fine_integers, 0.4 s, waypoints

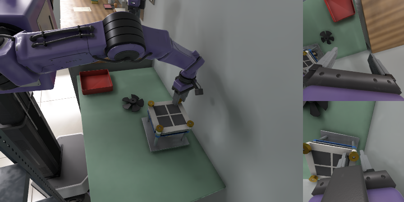R 627 -177 150, 0 0 -100, 93 36 0, 40. L 480 199 347, 0 0 -100, 42 91 0, 94. Base. Camera 288 -655 696, 27 64 -71, 96 -26 13
62726,-17700,15014,17765,25890,-7,3957,48023,19937,34743,6813,30628,9,9400,0,0,0

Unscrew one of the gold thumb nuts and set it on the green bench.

62752,-17677,15074,27892,14429,-8,3956,47999,19957,34730,6814,30629,5,9400,-3,0,4
